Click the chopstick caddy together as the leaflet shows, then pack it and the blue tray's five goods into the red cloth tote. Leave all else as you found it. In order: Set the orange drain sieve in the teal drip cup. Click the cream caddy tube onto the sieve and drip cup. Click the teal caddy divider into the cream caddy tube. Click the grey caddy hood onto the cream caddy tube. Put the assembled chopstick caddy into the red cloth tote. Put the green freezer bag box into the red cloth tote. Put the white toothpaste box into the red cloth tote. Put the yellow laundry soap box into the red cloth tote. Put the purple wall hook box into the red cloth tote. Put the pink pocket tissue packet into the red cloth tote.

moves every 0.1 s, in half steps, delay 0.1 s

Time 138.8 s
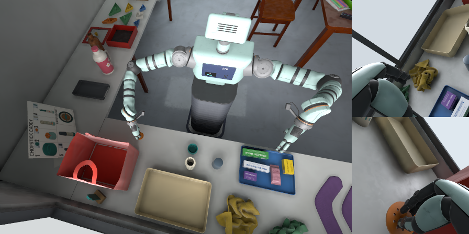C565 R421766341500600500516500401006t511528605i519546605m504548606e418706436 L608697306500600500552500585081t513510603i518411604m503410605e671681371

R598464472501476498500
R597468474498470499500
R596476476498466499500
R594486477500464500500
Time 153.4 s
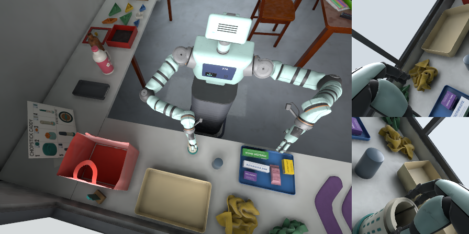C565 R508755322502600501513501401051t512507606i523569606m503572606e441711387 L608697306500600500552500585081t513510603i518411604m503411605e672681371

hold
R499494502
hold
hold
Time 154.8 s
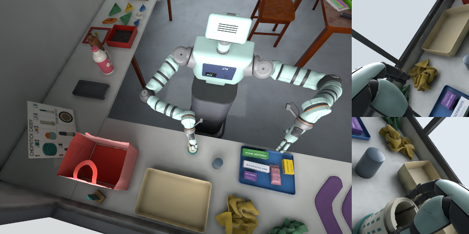C565 R508756322501600501514500401051t512507606i523569606m503572606e442712387 L608697306500600500552500585081t513510603i518411604m503410605e672681371

Rt496479495i501509500m500514500
R499498502i500507499m500511499
R499498502t499495498i497506499m500502499
Rt501504501i495505500m501498500
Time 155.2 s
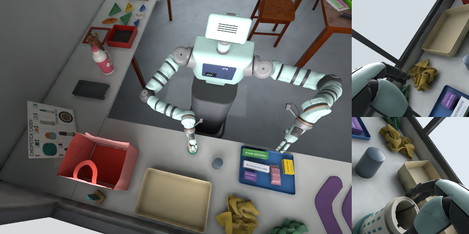C565 R508756322501600501514501401080t509490603i524579606m503586606e442712387 L608697306500600500552500585081t513510603i518411604m503410605e672681371

Rt502507502i495503500
Ri496501500
Rt501504501m500499500
hold
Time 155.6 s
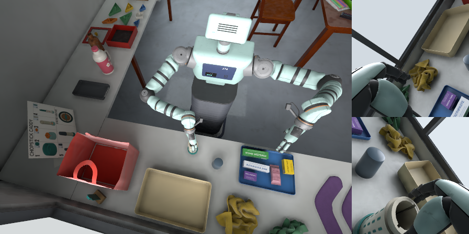C565 R508756322501600501514501401076t510494604i519583606m504584606e442712387 L608697306500600500552500585081t513510603i518411604m503410605e672681371

hold
R499474502t502506500i500495500m500496500
R495450502500502500500t502511500i500489500m500490500
R479442499500504500500t502512500i500489500m500489500
R458442493500508500500t501512500i500489500m500489500
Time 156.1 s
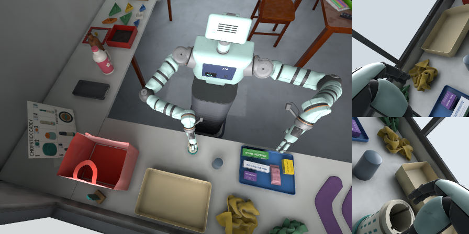C565 R507751322501600501513501401066t512501605i518578606m503580606e441709386 L608697306500600500552500585081t513510603i518411604m503410605e672681371

R437442492500512500500t500511500i500489500m500488500
R423442495499516502500t500504500i500498500m500499500
R415446501499520502500t501513498i499493499m500496499
R411452504499522502500t500502500i500497500m500496500
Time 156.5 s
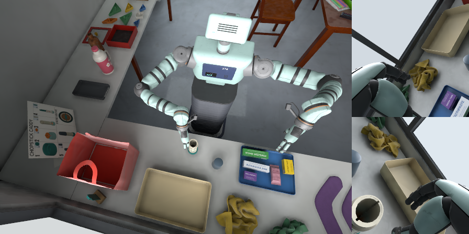C565 R495739320500600500504500400041t512513605i518566606m503567606e435700390 L608697306500600500552500585081t513510603i518411604m503411605e672681371

R408460507501524503500t500505499i500494499m500495499
R407464511501526503500t501513498i500488498m500492499
R407470515499526502500t500501500i500498500m500499500
R406474519499526502500t500496501i500503501
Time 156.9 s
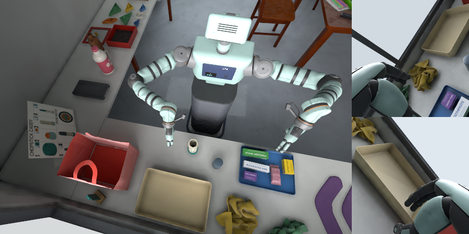C565 R474730321499600501486500401029t513520604i518560605m503563605e428692400 L608697306500600500552500585081t513510603i518411604m503411605e672681371

R405478521501528503500i500507501
R411482523501528503500
R427486520501522503500
R448490515501516503500
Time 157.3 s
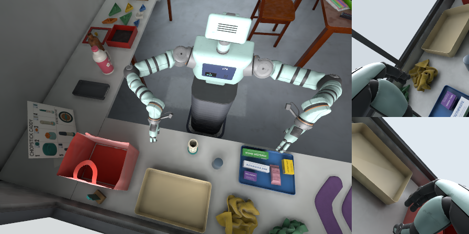C565 R454725326498600501465500406033t513517604i518563605m503563605e423687411 L608697306500600500552500585081t513510603i518411604m503411605e672681371

R473494509t500499500
hold
hold
hold
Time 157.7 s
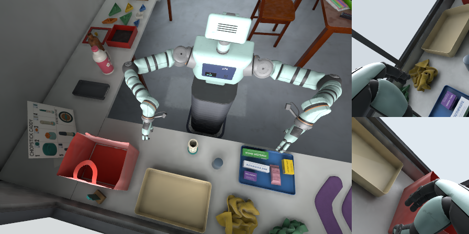C565 R446724328497600502459501409035t513516605i518563605m503563605e421685414 L608697306500600500552500585081t513510603i518411604m503410605e672681371

hold
R501498503
hold
R501498503
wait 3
B499496504
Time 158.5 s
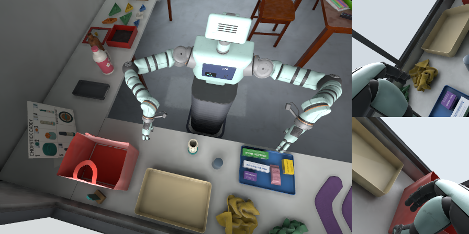C565 R447724328497600502459500409035t513516605i518563605m503563605e421686414 L608697306500600500552500585081t513510603i518411604m503410605e672681371

B498489511
B498480519
B497473526
B496466533
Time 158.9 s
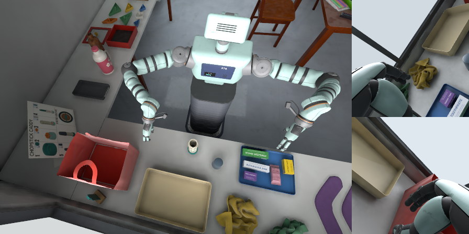C565 R447724326497600502462500408035t513516605i518563605m503563605e418686412 L609697309500600500550500587081t513510603i518411604m503411605e669680377

B495458540
B495452546
B495447551
B495442556
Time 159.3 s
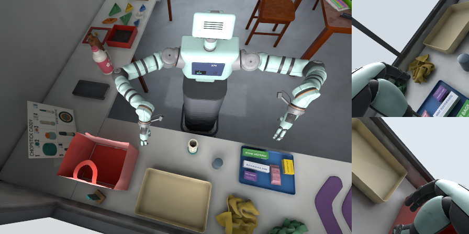C565 R444724320497600501473500404035t513516605i518563605m503563605e405686402 L606697323500600500539500592081t513510603i518411604m503411605e659681397

B494438560
B494436563
B494433565
B494431566
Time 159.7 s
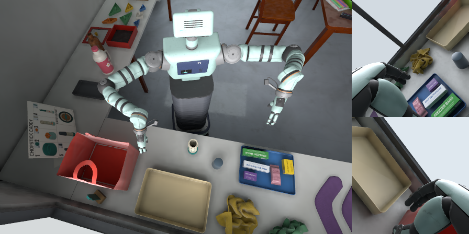C565 R441724310497600501491500400035t513516605i518563605m503563605e389686383 L601697343500600500521500598081t513510603i518411604m503411605e639681425

B494431566
B494432565
B494434564
B495437562
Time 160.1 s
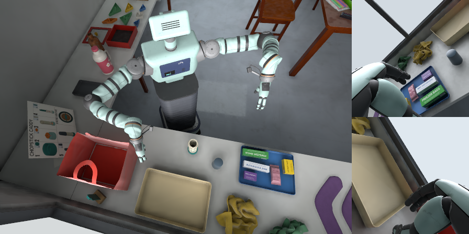C565 R440724298497600500512500401035t513516605i518563605m503563605e374686359 L590697363500600500501500600081t513510603i518411604m503411605e610681452

B495440558
B495444554
B495449550
B495455544
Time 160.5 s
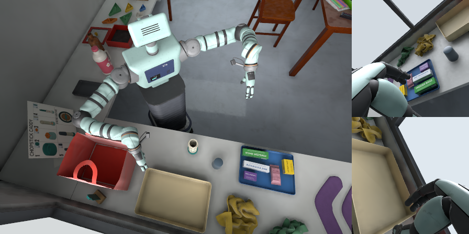C565 R442724288497600500530501405035t513516605i518563605m503563605e366686336 L577697379500600500482500598081t513510603i518411604m503411605e581681470

B496461537
B496468531
B497476524
B498484516
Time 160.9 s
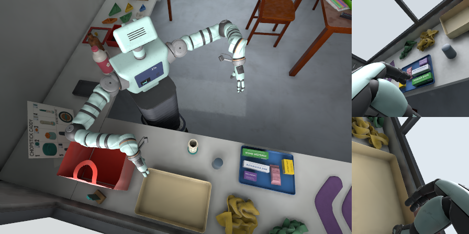C565 R444724281497600499541501409035t513516605i518563605m503563605e363686320 L567697388501600500470500596081t513510603i518411604m503411605e560681479

B499491508
hold
hold
hold
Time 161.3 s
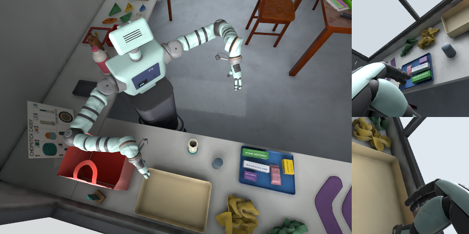C565 R445724280497600499544501410035t513516605i518563605m503563605e363686315 L564697390501600500467500595081t513510603i518411604m503410605e555681481

hold
hold
hold
hold
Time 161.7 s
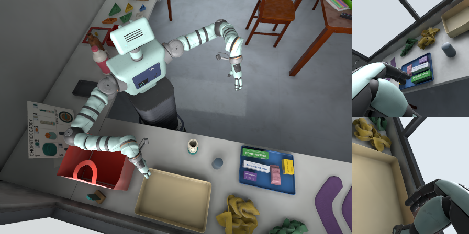C565 R445724280497600499544500410035t513516605i518563605m503563605e362686316 L565697391500600500468500595081t513510603i518411604m503410605e555681481

hold
hold
R476494489500508500500
R452494474500516500500
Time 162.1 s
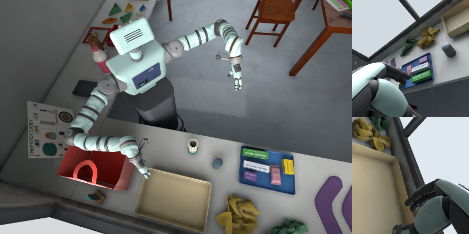C565 R445724280497600499543501410035t513516605i518563605m503563605e362686316 L565697391500600500468500595081t513510603i518411604m503410605e555681481

R430494464499522502500
R414494456499528502500
R408496454499530502500
R410498456497530501500
